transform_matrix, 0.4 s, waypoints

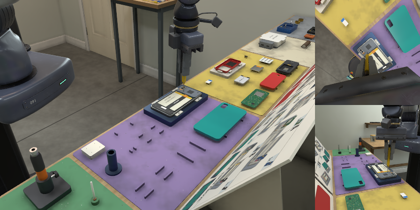R 507 232 99, 0 0 -100, 74 -67 0, 11. Base. Camera 713 -456 449, -33 77 -55, 92 38 -1
matrix: 0.674 0.739 0.004 0.507 0.739 -0.674 -0.002 0.232 0.001 0.004 -1.000 0.099; gripper: 0.011
base: 0.000 0.000 0.000

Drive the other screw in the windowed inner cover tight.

matrix: 0.747 0.664 0.003 0.506 0.664 -0.747 -0.004 0.232 0.000 0.005 -1.000 0.097; gripper: 0.000
